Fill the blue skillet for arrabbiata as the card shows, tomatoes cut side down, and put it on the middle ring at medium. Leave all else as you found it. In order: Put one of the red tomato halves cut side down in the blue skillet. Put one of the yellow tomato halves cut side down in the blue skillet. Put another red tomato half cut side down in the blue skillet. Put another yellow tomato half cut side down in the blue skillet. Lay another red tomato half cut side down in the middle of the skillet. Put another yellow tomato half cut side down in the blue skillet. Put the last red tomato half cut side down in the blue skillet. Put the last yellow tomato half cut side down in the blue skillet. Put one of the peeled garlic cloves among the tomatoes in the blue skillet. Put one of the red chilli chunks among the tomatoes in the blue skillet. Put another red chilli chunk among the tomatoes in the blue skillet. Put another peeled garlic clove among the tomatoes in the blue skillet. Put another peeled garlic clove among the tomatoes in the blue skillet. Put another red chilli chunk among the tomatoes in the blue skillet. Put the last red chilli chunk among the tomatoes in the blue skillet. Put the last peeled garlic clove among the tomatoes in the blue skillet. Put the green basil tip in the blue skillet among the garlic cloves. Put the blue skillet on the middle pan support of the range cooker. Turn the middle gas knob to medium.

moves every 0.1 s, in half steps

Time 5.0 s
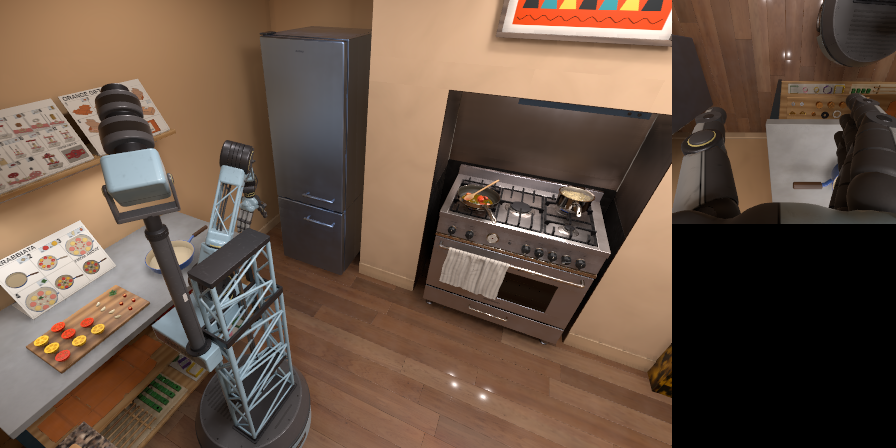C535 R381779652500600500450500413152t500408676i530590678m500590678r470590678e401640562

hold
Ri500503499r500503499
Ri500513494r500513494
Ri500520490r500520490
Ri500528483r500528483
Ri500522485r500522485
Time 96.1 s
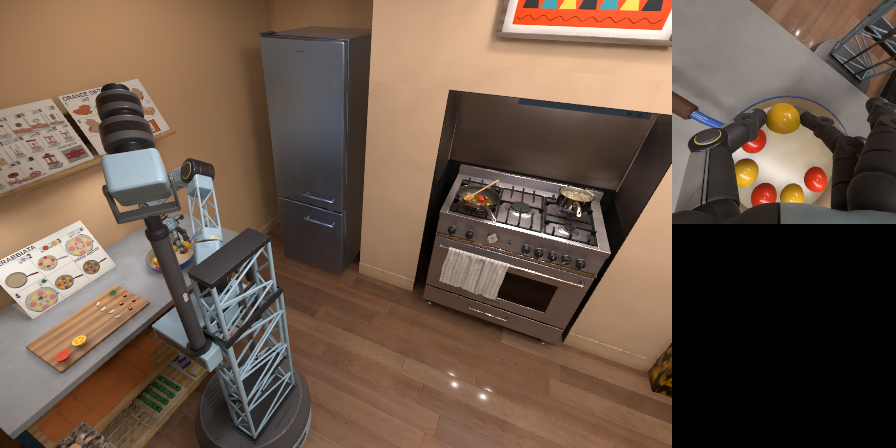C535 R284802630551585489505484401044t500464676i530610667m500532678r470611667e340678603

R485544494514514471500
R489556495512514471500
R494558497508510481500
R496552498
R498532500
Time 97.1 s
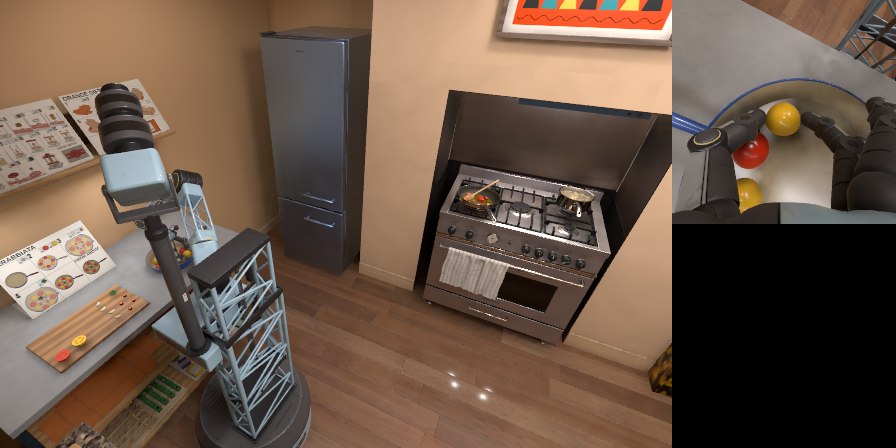C535 R282817629564576489494491401046t500463676i530610667m500533678r470611667e324692605

Rt500498500m500501500r500501500
Rt500496500m500503500
Rt500497500i500505497m500504500r500504497
Rt500499500i500509494r500508494
Ri500510493r500509493
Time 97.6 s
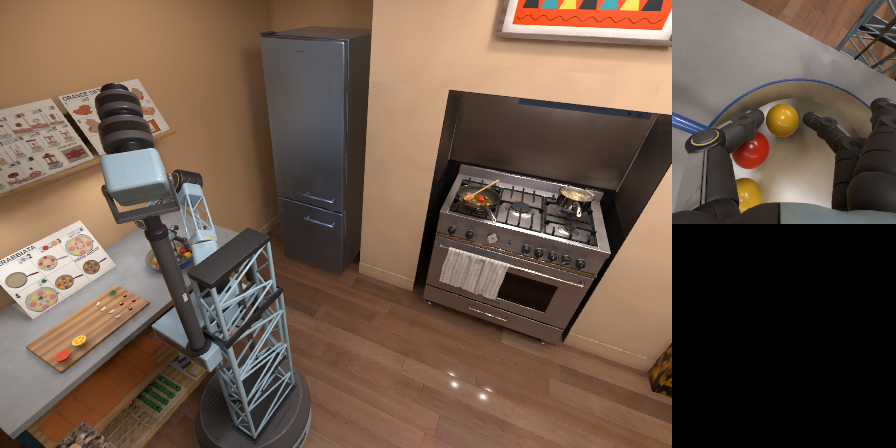C535 R282817629564577489494491401053t500461676i530616664m500537678r470617663e324692605

Ri500509493r500507495
Ri500506495r500505496
Rr500504497
Ri500502498
hold
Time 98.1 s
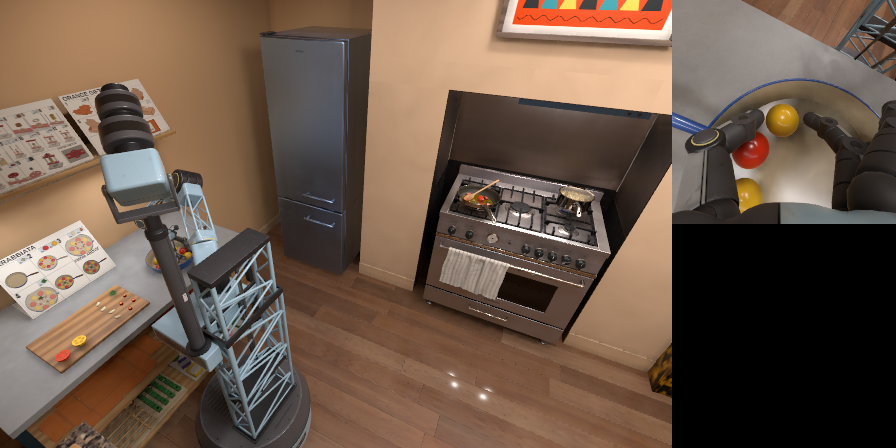C535 R282817629564577489494491401053t500461676i530624658m500537678r470624657e324692605

R500498500i500501499
R498484498e510492499
R495466489500502502500t500498500m500501500
R487454460501506510500t500496500m500503500
R474450428502512518500
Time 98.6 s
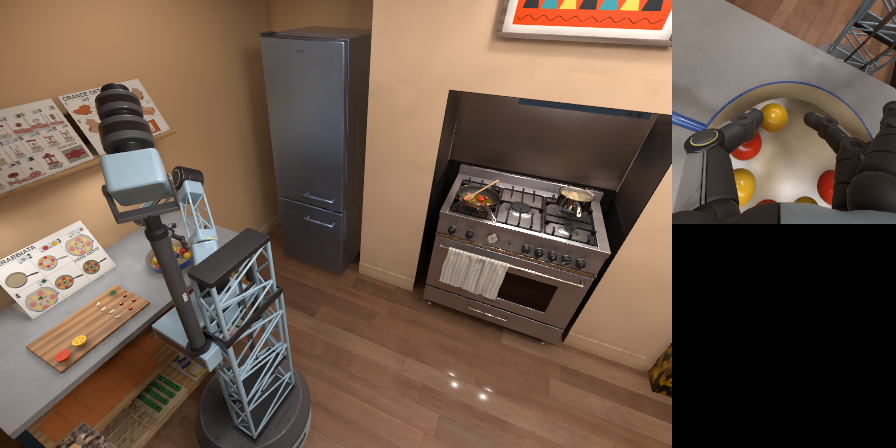C535 R281811625561578489493491401055t500460676i530624657m500538678r470624657e326687603

R467458405503518523500
R461472393503520527500t500499500e534438470
R457482386505520529500e532442470
R460484384505522529500
R460484382505522529500
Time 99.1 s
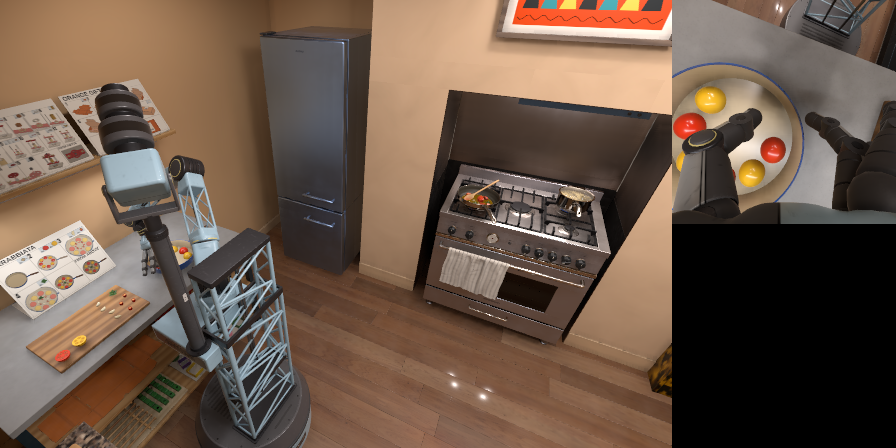C535 R269803595537592484477493403059t500457676i530624657m500540678r470625657e333670594

R458488382507522529500
R458490382507520529500
R458490382509520527500e508448449
R458492382509520527500e501448442
R458492380509520527500e493446429
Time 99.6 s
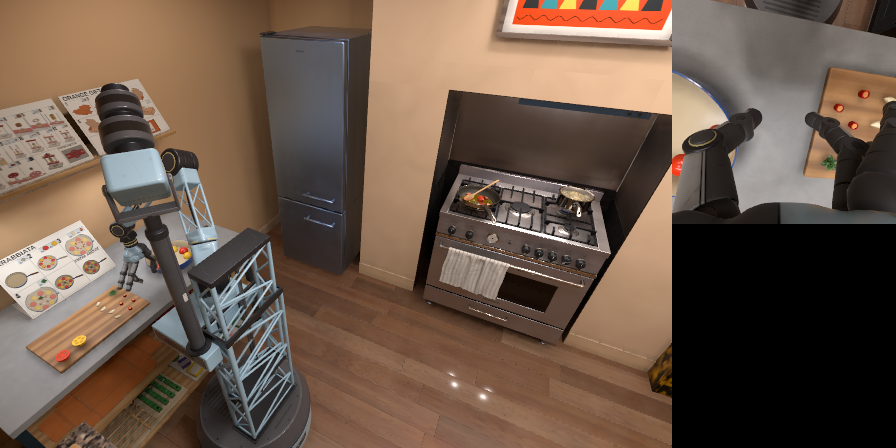C535 R259801568514598488462494407059t500457676i530624657m500540678r470625657e335655580

R458494378511520527500e484446417
R460494382511520527500e475448408
R464496399509516523500e476458418
R470496416510514519500e476470429
R475498424508512517500
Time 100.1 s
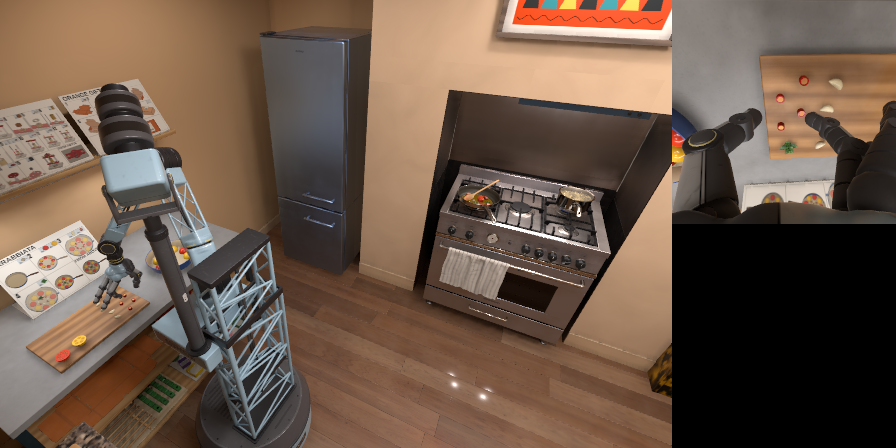C535 R249800540493600498449494414059t500457676i530624657m500540678r470624657e328644558

R475498426508512515500e474478430
R475498426510512515500e473484438
R475498426510512515500e472490444
R475498426508510515500e472494448
R476500433508510513500e469498456
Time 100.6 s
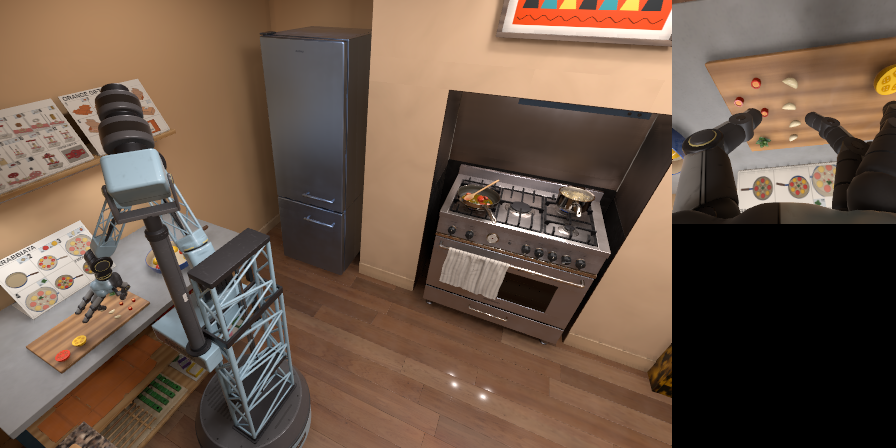C535 R241800519479597509440494420059t500457676i530624657m500540678r470625657e321640542

R477500439511510511500e469502460
R479500441511510511500e468502452
R477500437508510513500
R476500433510510513500
R476500433511510511500
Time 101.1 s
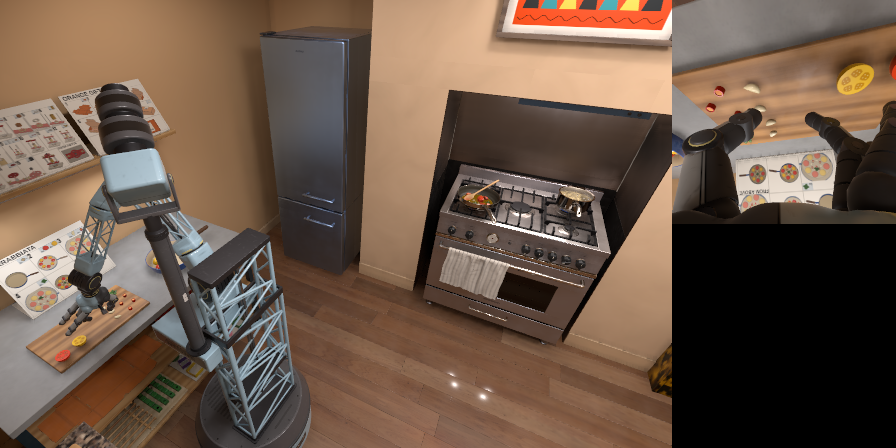C535 R235800503470593520433495426059t500457676i530624657m500540678r470625657e312640528

R474500428513510512500
R473502424512512514500
R470502418514514514500e445528439
R468502414516514514500e439536436
R467504409516514514500e436542428
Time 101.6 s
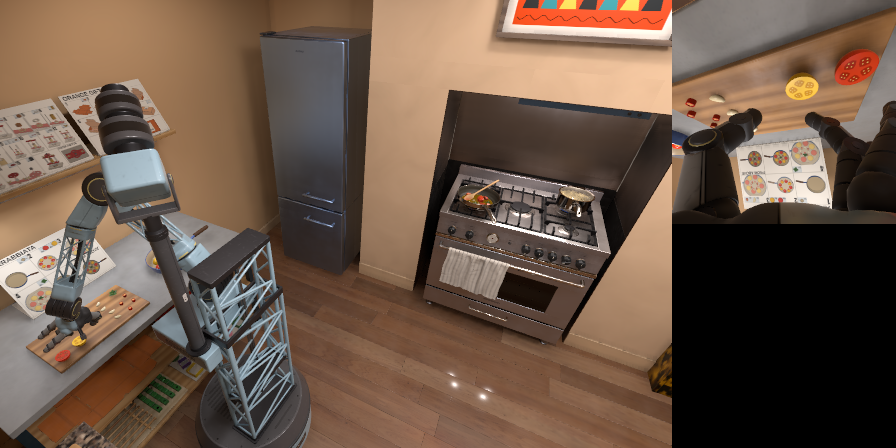C535 R227800482464586535425496434059t500457676i530624657m500540678r470624657e298646513

R467504405518514514500e435546418
R467506403518514514500e436554412
R467508407518514514500
R474510428515510510500
R483508454509506507500
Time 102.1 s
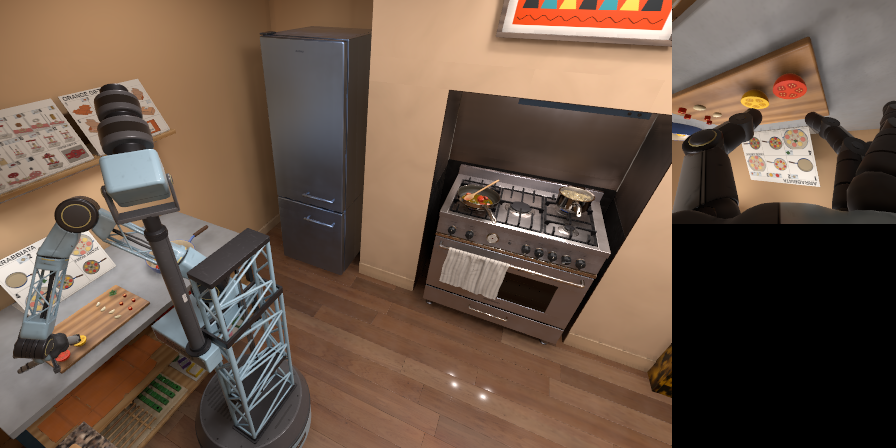C535 R219802461461576552418497442059t500457676i530624657m500540678r470625657e283660491

R492504479
R497502494502500502500
hold
hold
R502498502
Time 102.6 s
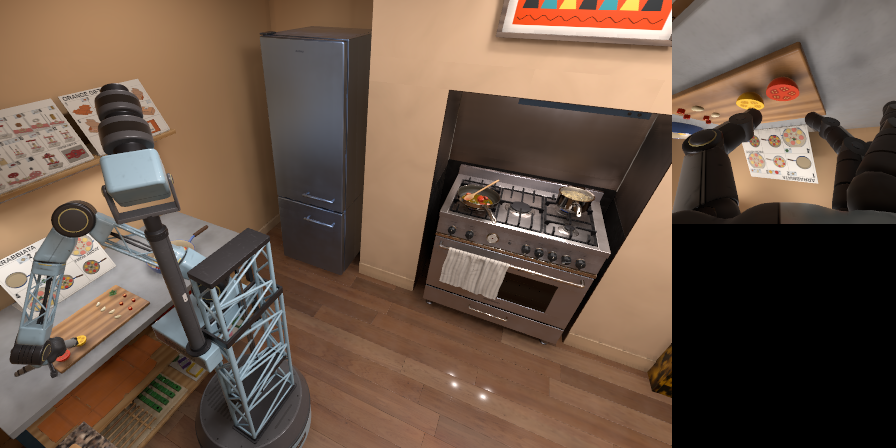C535 R218802459460575553418497443059t500457676i530624657m500540678r470625657e282662488

hold
hold
R500512500
R500528502
R500544502
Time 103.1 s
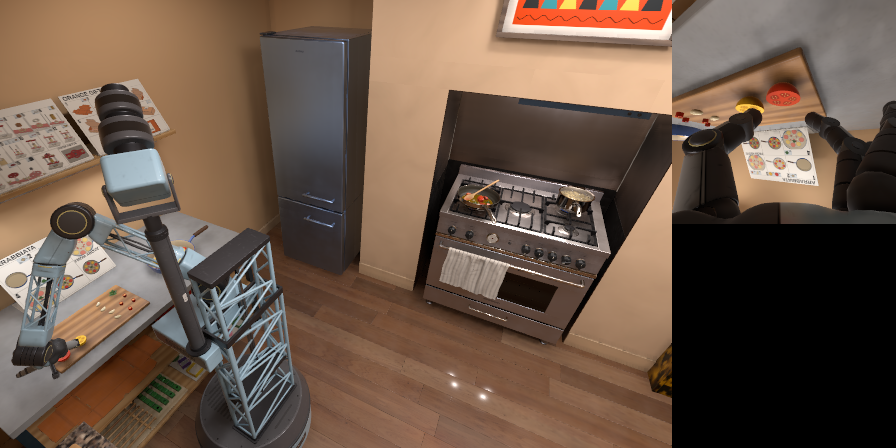C535 R218806459460575553418497443059t500457676i530624657m500540678r470625657e280664487

R500550500
R502542500
R500526500e484520500
R502510500
hold
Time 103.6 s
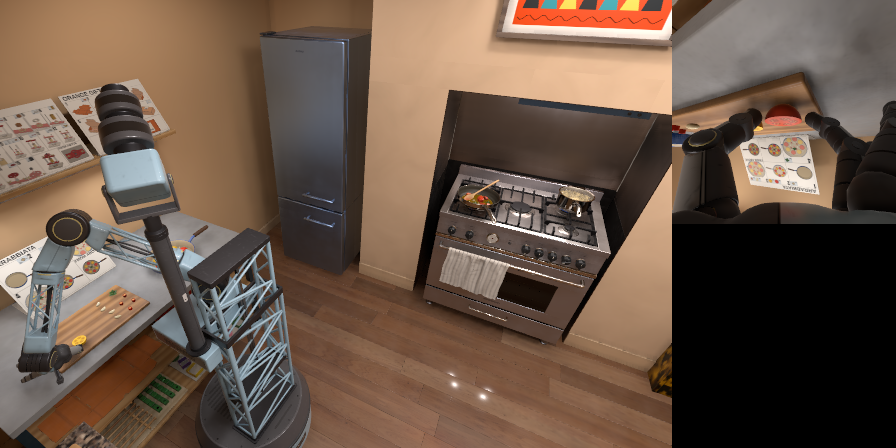C535 R219814459460575553418497443059t500457676i530624657m500540678r470625657e275670486

hold
R500500502t500502500m500498500
Rt500505500m500494500
Rt500509500m500491500
Rt500511500m500489500
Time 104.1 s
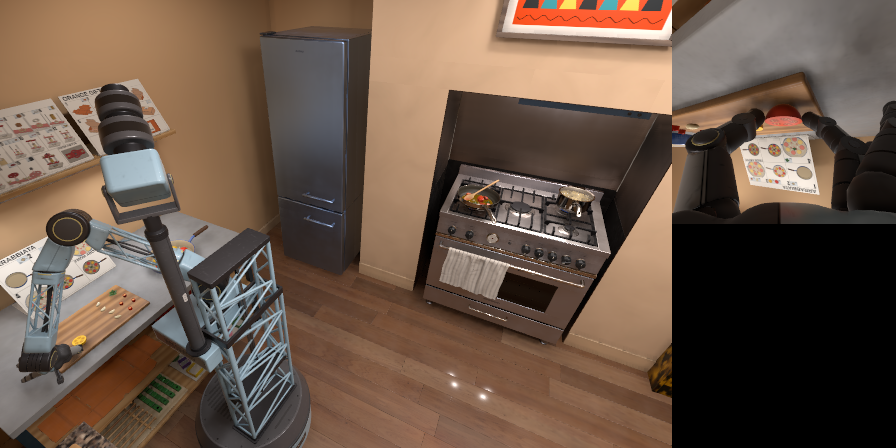C535 R218814459460575553418496443048t500463676i530624657m500534678r470625657e275669486

Rt500506500m500494500
Rt500501500i500499501m500496499r500499501
Rt500501499i500495504m500494498r500494505
R500500500i500494505r500493506
Ri500493506m500496499r500492506
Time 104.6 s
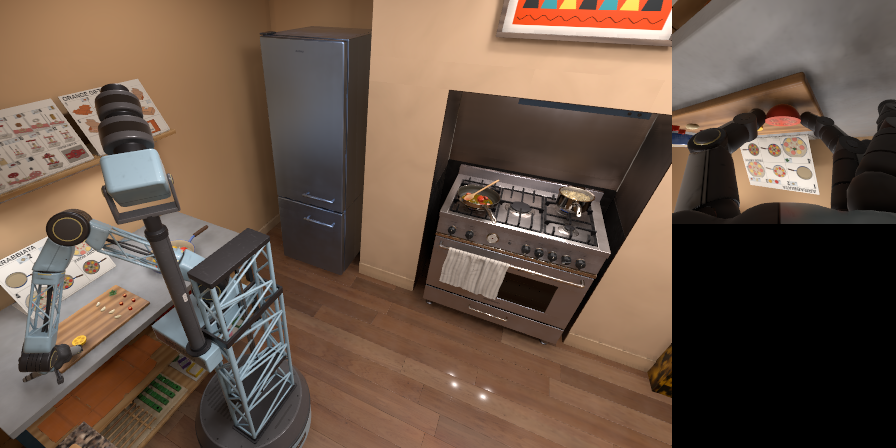C535 R218814459460575553418496443046t500463676i530621660m500532678r470620661e276669486

Rt500503499i500494505r500493505
Ri500494505r500494504
R500496500i500494504r500495503
R502486504494502497500
R505472513487502492500
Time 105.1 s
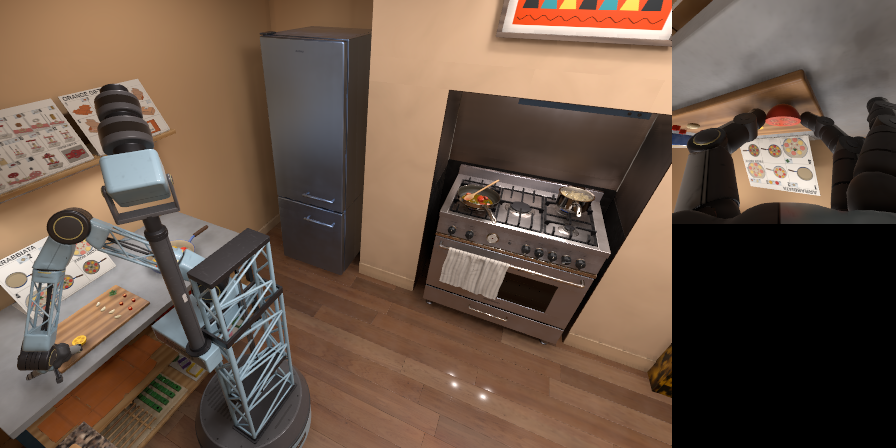C535 R219812460461576551418496443045t500464676i530611667m500532678r470611667e276668487

R509462527476502483500e546438554
R514460536465504476500e567422560
R513462540457506475500e570424567
R513472542453506474500e559442576
R511480544455504474500e545462582
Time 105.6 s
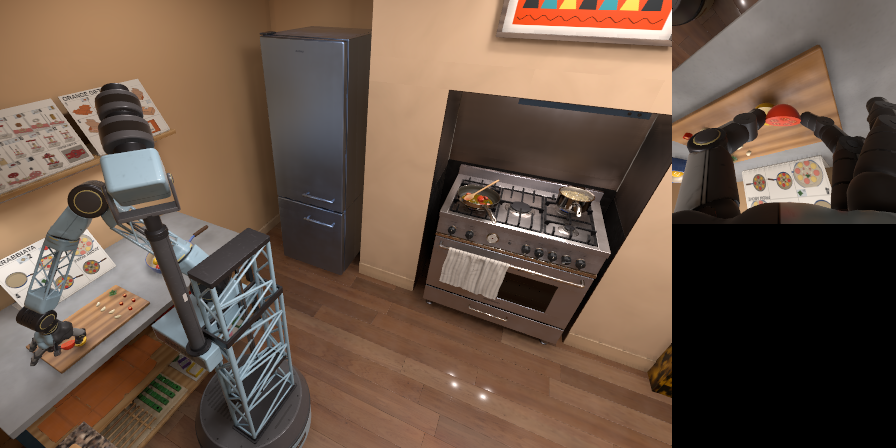C535 R222804469480595523415495448045t500464676i530611667m500532678r470611667e291652502

R511486540457504475500e530480586
R510490537458504477500e517494591
R510494537460504479500e509506596
R510496537460504479500e504516601
R512498536460504479500e502524603
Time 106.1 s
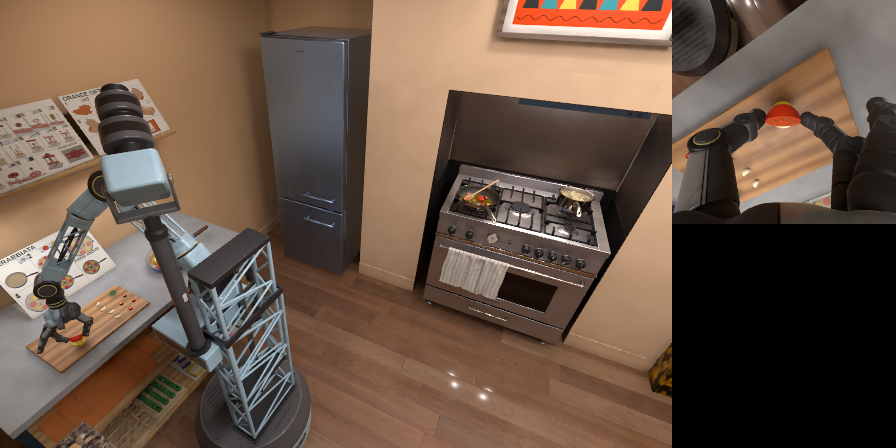C535 R225802476497600493413494451045t500464676i530611667m500532678r470611667e296650525

R512500538458502479500e497534606
R513504540456502479500e495544612
R515506544453504476500e492554614
R516512548447504473500e488568613
R516516550441504473500e483580609
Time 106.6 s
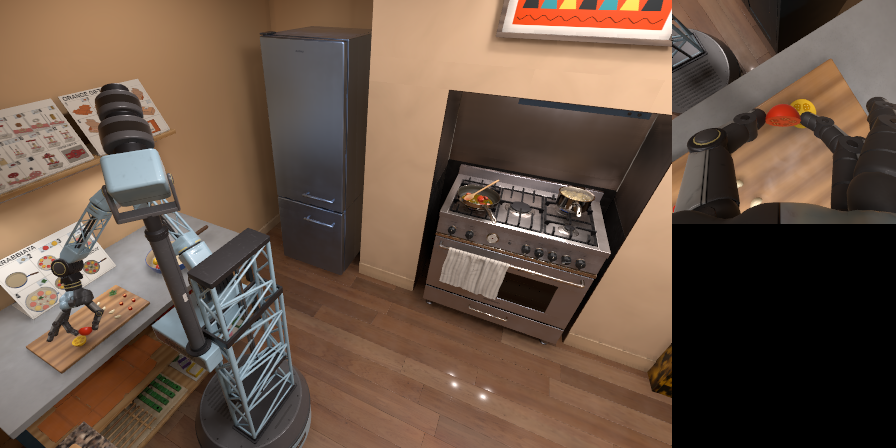C535 R229803486515588455410493456045t500464676i530611667m500532678r470611667e295661552

R516524548443504475500e476588598
R515532544448502480500e470590579
R508534537461502485500e470574549
R498530532477500489500e475554527
R492520529491500495500
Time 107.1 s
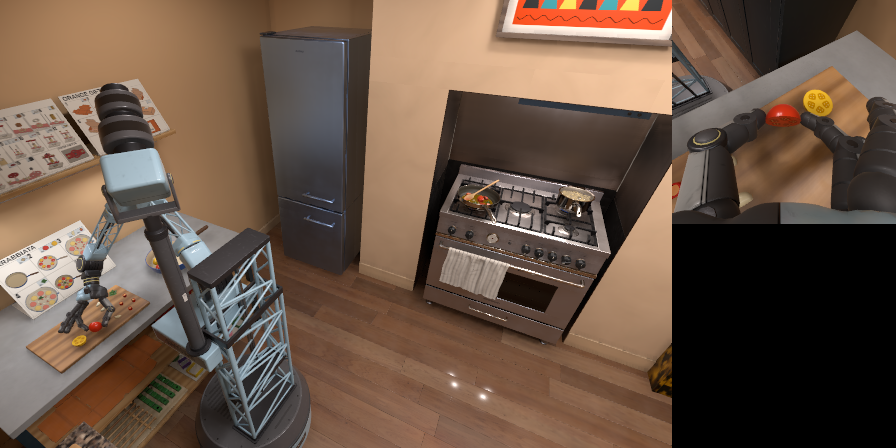C535 R231810497526561425408491461045t500464676i530611667m500532678r470611667e289680568

R490514529
R488510531t500503500i500499501m500495499r500500501
R486510531
R486510531508500503500
R488508529517502506500
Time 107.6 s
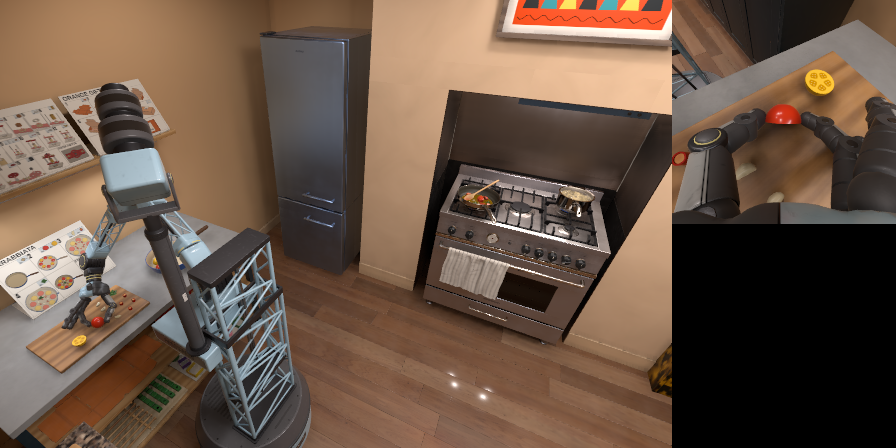C535 R228812505525562426408491461045t500464676i530610668m500532678r470611668e288684571

R491502521533504512500
R494498515544504517500
R500484514546502518500
R510470521539500515500
R523458545523496511500
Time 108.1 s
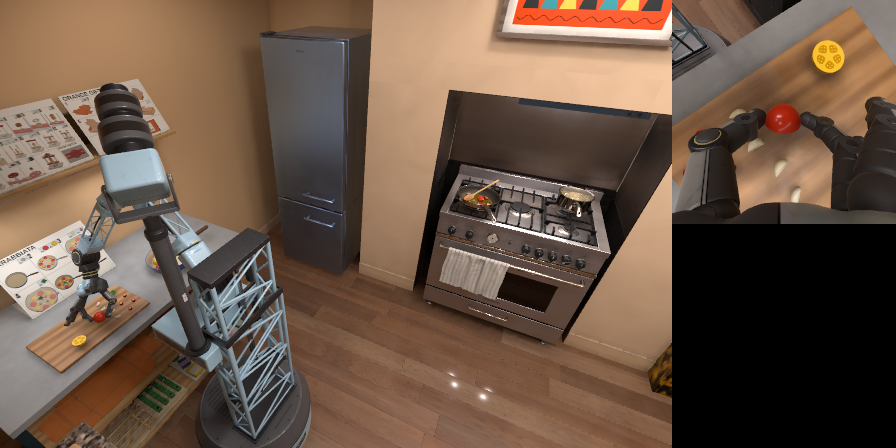C535 R228810512514587452409492460045t500464676i530610668m500532678r470611668e293664555

R540454573509492507500
R551460597502488502500
R556468603498486502500
R558476604498486502500
R560480606498486502500
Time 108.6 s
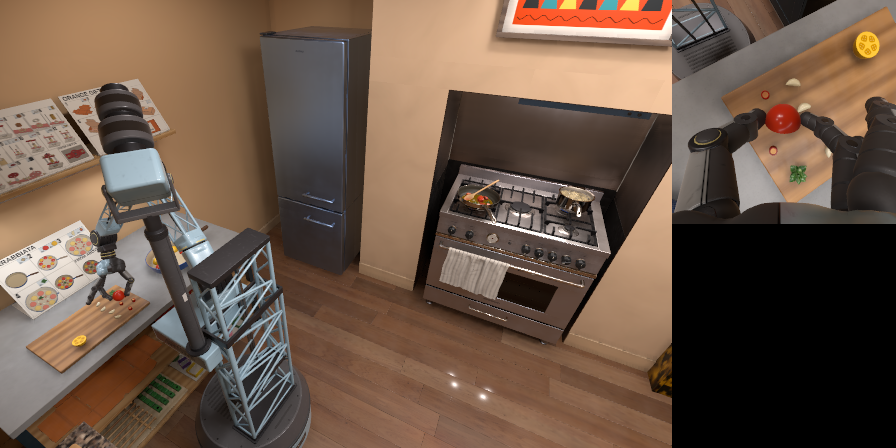C535 R240801534515588454413489452045t500464676i530610668m500532678r470611668e308655560

R559486608498486500500
R559488608500486500500
R559490610500486502500
R559492608498486502500
R559496610498486502500
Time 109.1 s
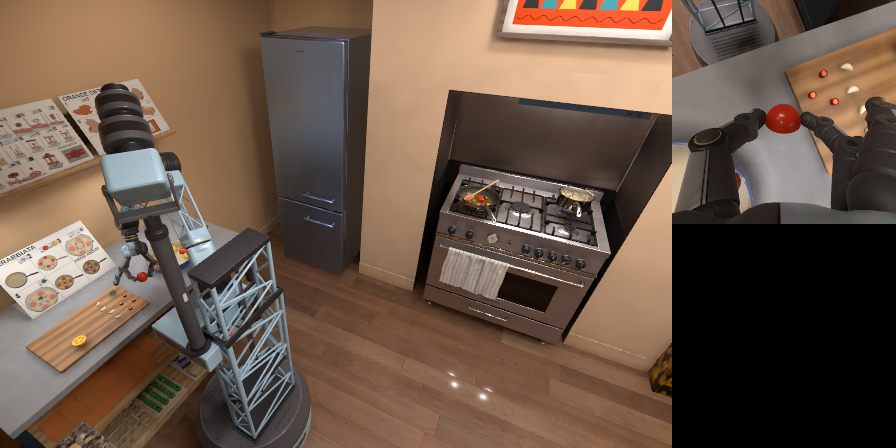C535 R257798566518587455421486440045t500464676i530610668m500532678r470611668e320654570

R559498608498486500500
R560498606500486500500
R558500608500486502500
R559502608498486502500
R559504610498486502500
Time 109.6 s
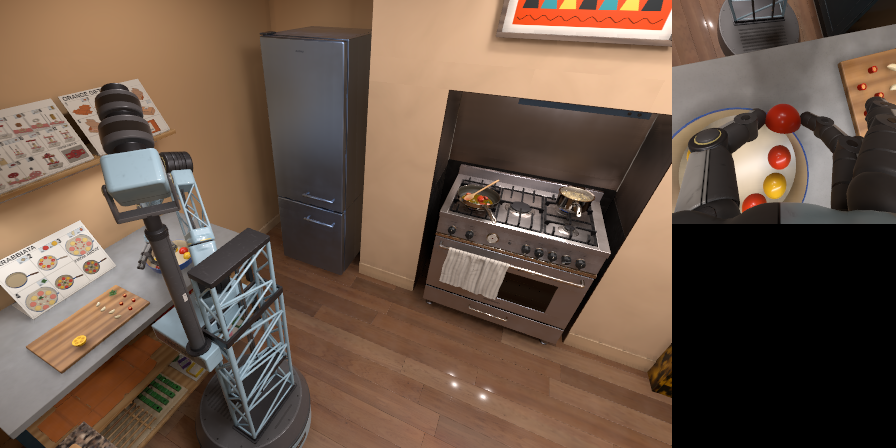C535 R273798594522587456429483431045t500464676i530610668m500532678r470611668e329658580

R556506603500488500500
R551510591500488500500
R538512569500492500500
R525512545500494500500
R510508519
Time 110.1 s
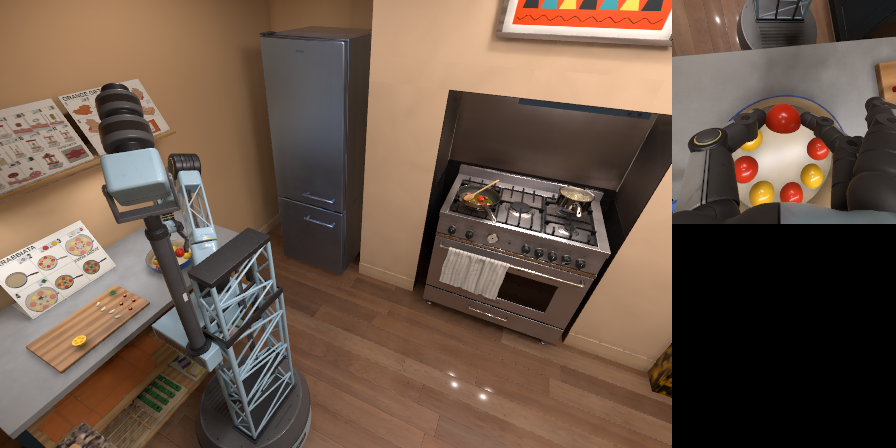C535 R283800613525587457435482426045t500464676i530610668m500532678r470611668e334663589

R503502504
R500500500
hold
hold
hold
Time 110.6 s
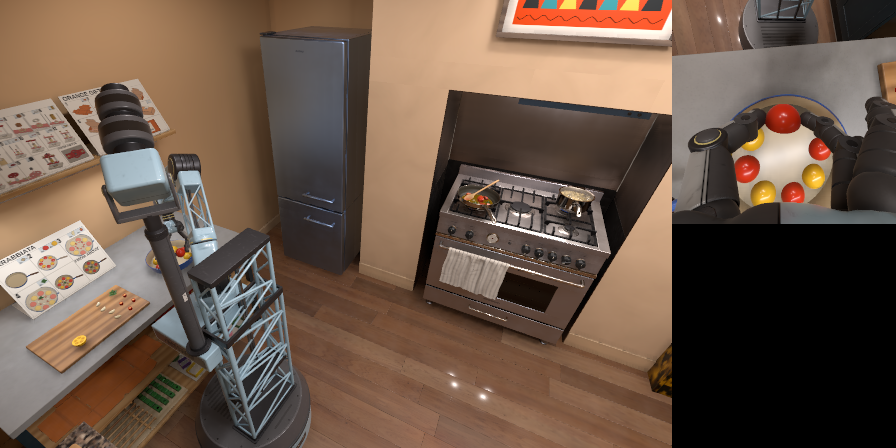C535 R284801613525587457435482426045t500464676i530610668m500532678r470611668e334664589

R500514498496500498500
R500530498495498493500
R498550500493498491500
R498558500495498493500
R500556500
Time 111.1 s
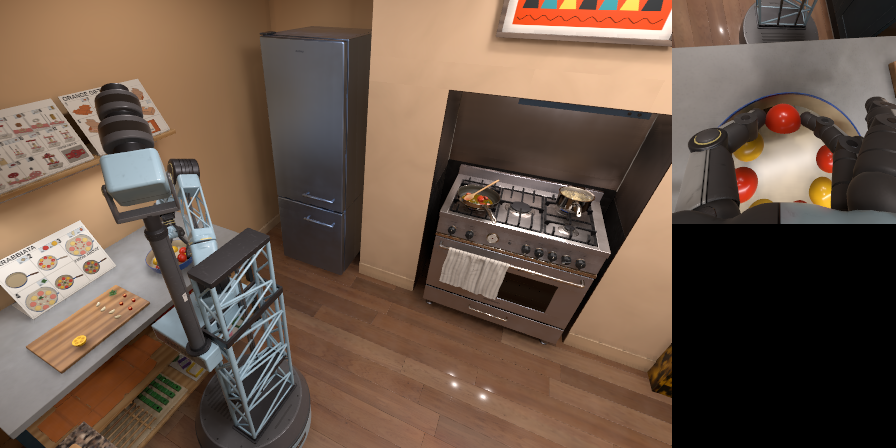C535 R284811613530583454435482426045t500464676i530610668m500532678r470611668e330672594

R498542502
R496524502
R498514500m500497499
Rt500501500m500499500
R500502500t500499500m500501500
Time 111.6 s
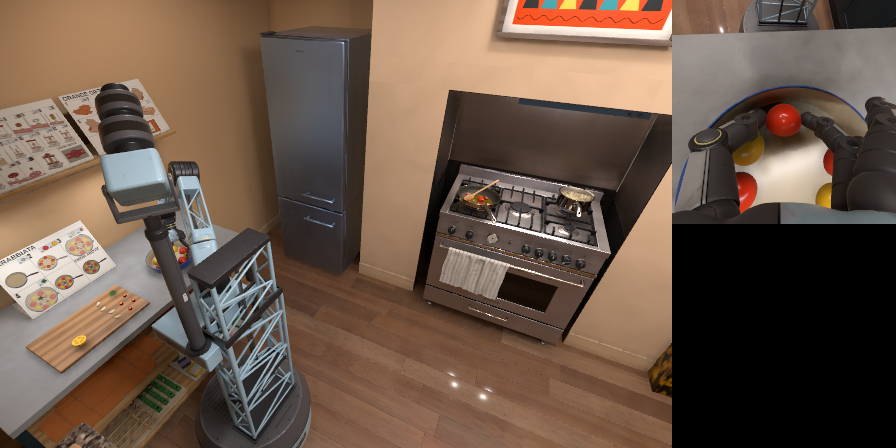C535 R283816613530584454435483426045t500465676i530610668m500533678r470611668e328676596

hold
Rt500498500
Rt500497500m500501500
Rt500495501m500503500
Rt500494501
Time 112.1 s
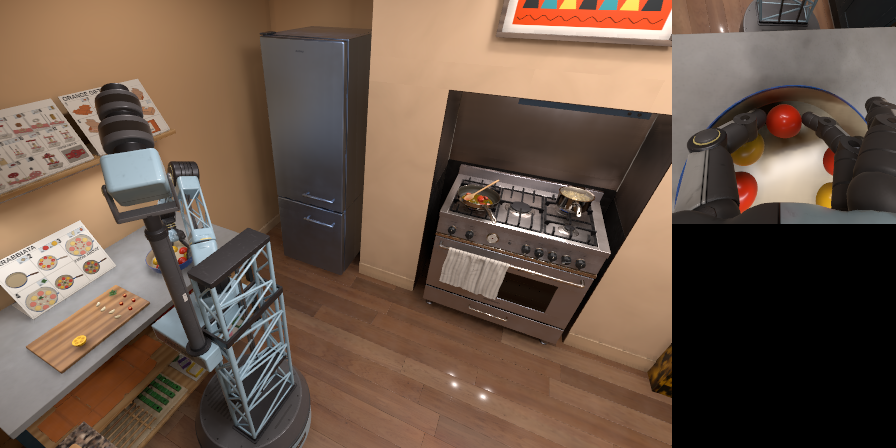C535 R283816614530584454435483426049t500464676i530610668m500535678r470611668e328676596

Rt500493501
hold
Rt500493501
hold
Rt500493501
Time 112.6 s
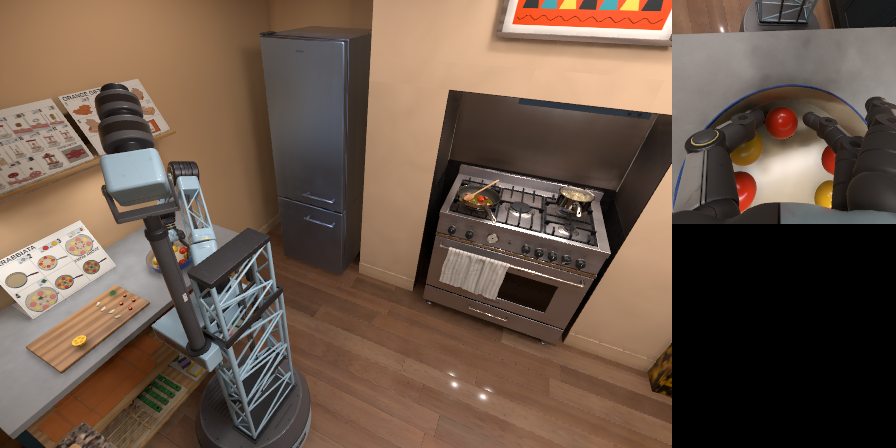C535 R283816613530584454435483426053t500461676i530610668m500537678r470611668e327676596

hold
hold
hold
R500486496
R499466492500504502500t500493501i500503498m500503500r500502498
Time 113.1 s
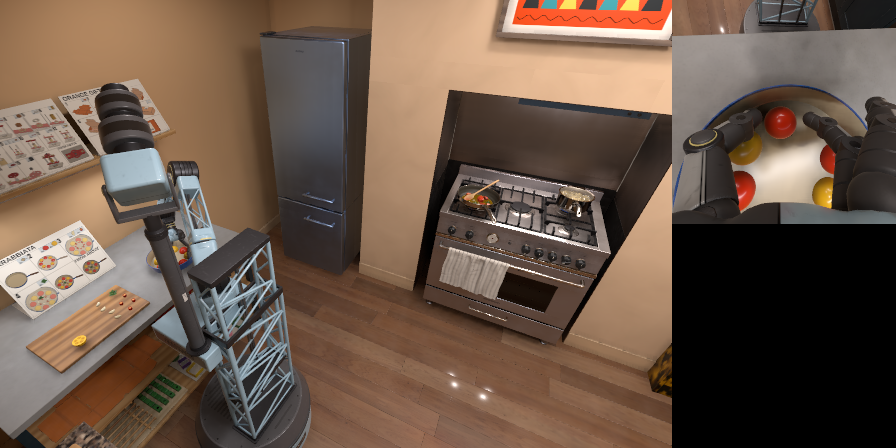C535 R283815613530584454435483426056t500457676i530610668m500537678r470611668e328675596

R489446471505514507500t500493500i500508494m500504500r500508494
R478436445511528509500t500500499i500511492r500511492
R468446418519540512500t500503499i500510492r500510492
R460462400522548515500t500505500i500507494r500506495
R455474390524552515500t500503500r500503497
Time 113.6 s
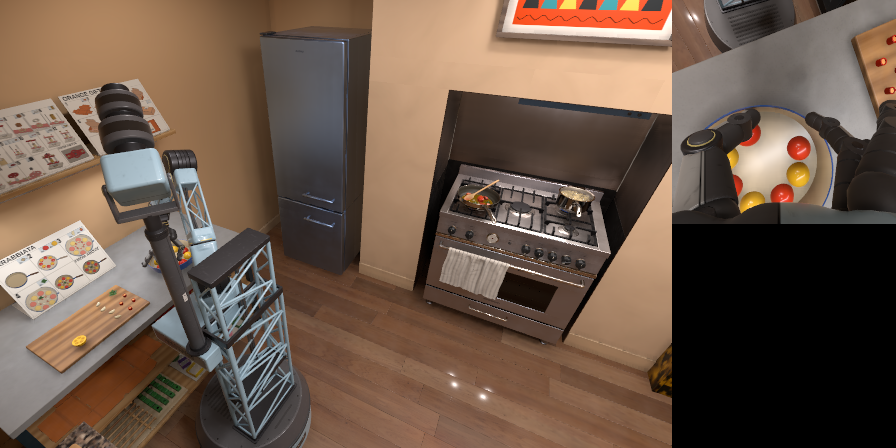C535 R275802595508592461416485447061t500456676i530622659m500540678r470620661e335656580

R453480388527554513500t500502500i500503498r500505496
R456484394527550509500
R459488402525546507500
R464492413522540505500
R469494424520534504500e491470424
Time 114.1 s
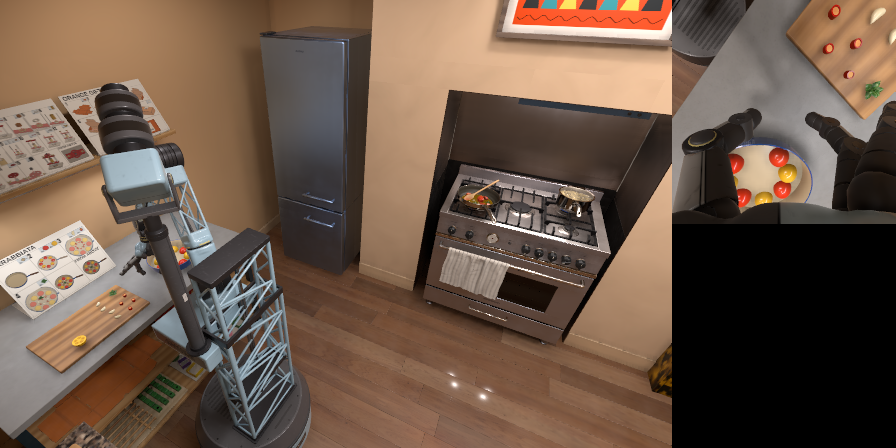C535 R264799570490598484402488483060t500457676i530625657m500540678r470625657e334639554

R470494432518530502500e493478439
R471494436516530500500e489482442
R473496438516528500500e481486443
R475498443514524500500e476490445
R476498447514524498500e474494445
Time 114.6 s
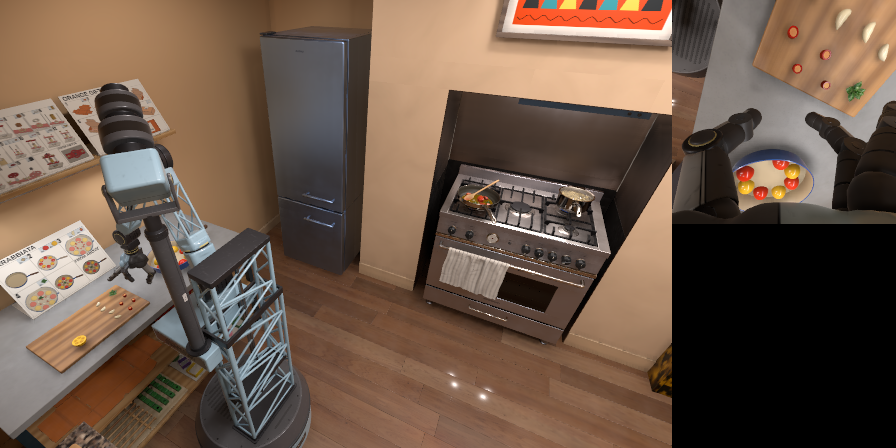C535 R257798555488599499401488504060t500457676i530625657m500540678r470625657e330634538

R476498449514524498500e474496447
R476498447515524496500e472498448
R474498445515526496500e468502450
R472500444515526496500e465506455
R473500442515526496500e464510463
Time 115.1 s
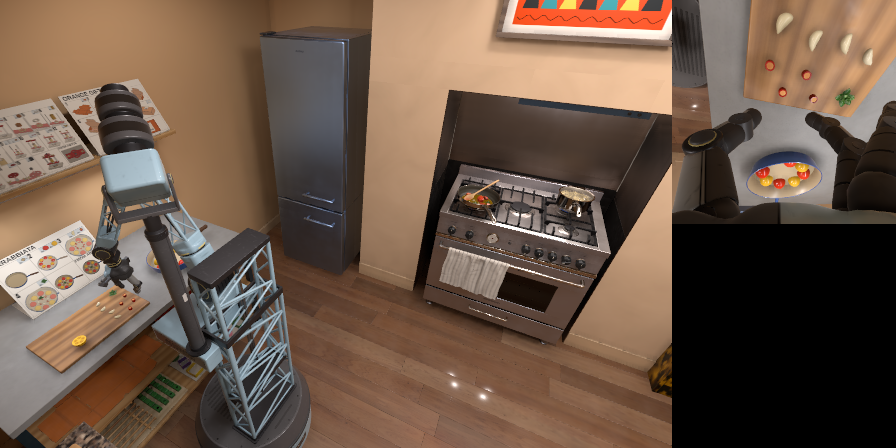C535 R250797540494599516404490527060t500457676i530625657m500540678r470625657e322635525

R471500438515528492500e457516471
R466500429517532490500e446524479
R461502423519536490500e434532482
R455502418520540488500
R452502410520542484500
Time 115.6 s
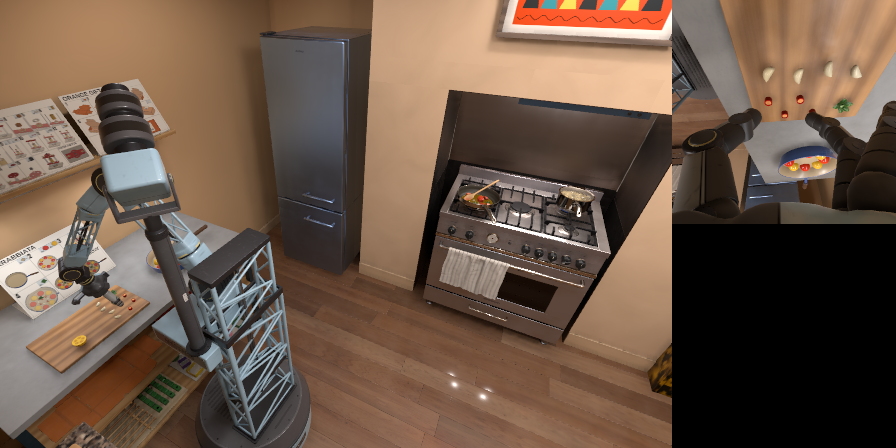C535 R241797521511595530417492555060t500457676i530625657m500540678r470625657e307641518

R449504401520544482500
R448506397519546478500
R446508399517548476500
R446512399515548476500e399598454
R449514403513546475500e406602458
